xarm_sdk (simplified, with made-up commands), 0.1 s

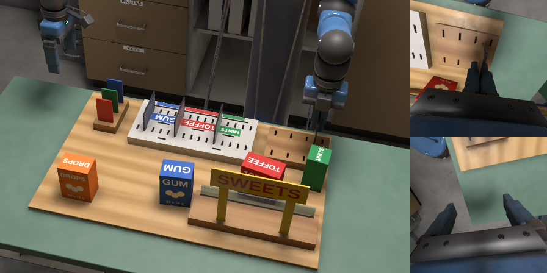R 541 -339 155, 0 0 -100, 96 28 0, 94. L 395 308 124, 1 1 -100, -29 96 0, 7. Base. Camera 1453 538 1078, -64 -32 -70, -49 87 5
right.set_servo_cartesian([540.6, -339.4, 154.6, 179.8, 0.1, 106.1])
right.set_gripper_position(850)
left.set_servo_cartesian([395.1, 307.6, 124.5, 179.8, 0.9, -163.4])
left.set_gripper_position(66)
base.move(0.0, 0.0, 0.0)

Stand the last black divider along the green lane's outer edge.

right.set_servo_cartesian([540.8, -339.6, 154.4, 179.8, 0.1, 106.1])
left.set_servo_cartesian([410.3, 258.7, 118.2, 179.6, -0.1, -163.4])
left.set_gripper_position(3)
base.move(0.1, 0.1, 0.0)
